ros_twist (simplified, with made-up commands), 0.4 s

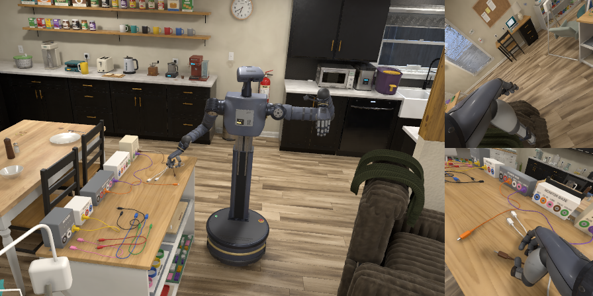R 258 -468 42, 33 13 -93, 36 -93 0, 7, tips 17 31 106, 18 63 108, 6 43 74, -10 40 66, -22 39 60. L 411 452 472, 0 0 -100, -100 0 0, 96, tips 15 12 123, 21 -106 124, 4 -106 125, -13 -107 122, -28 -104 102. Base. Camera 2347 87 1198, -90 -9 -42, -12 99 4

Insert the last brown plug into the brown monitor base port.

right_twist: {linear: {x: 0.007, y: 0.004, z: -0.019}, angular: {x: 0.00, y: 0.00, z: 0.00}}
right_gripper: {position: 0.007}
right_thumb: {thumb_x: 0.000, thumb_y: 0.000, thumb_z: 0.000}
right_index: {index_x: 0.000, index_y: 0.000, index_z: 0.000}
right_middle: {middle_x: 0.000, middle_y: 0.000, middle_z: 0.000}
right_ring: {ring_x: 0.000, ring_y: 0.000, ring_z: 0.000}
right_little: {little_x: 0.000, little_y: 0.000, little_z: 0.000}
left_twist: {linear: {x: 0.000, y: 0.000, z: 0.000}, angular: {x: 0.00, y: 0.00, z: 0.00}}
left_gripper: {position: 0.096}
left_thumb: {thumb_x: 0.000, thumb_y: 0.000, thumb_z: 0.000}
left_index: {index_x: 0.000, index_y: 0.000, index_z: 0.000}
left_middle: {middle_x: 0.000, middle_y: 0.000, middle_z: 0.000}
left_ring: {ring_x: 0.000, ring_y: 0.000, ring_z: 0.000}
left_little: {little_x: 0.000, little_y: 0.000, little_z: 0.000}
cmd_vel: {linear: {x: 0.000, y: 0.000}, angular: {z: 0.000}}
